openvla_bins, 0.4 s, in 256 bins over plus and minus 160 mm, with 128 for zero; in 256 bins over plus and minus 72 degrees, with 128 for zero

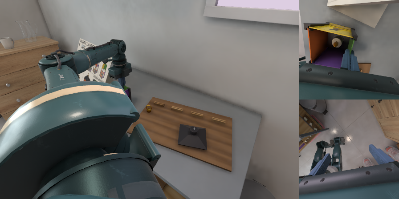R 372 327 -125, 0 80 60, 44 54 -71, 110. L -143 -67 777, 0 80 59, 61 -47 64, 1. Base. Head 64 37. Camera 1329, 0 -80 -60

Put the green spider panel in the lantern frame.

128 128 128 128 128 128 255 128 131 130 128 128 128 0 128 128 128 128 128
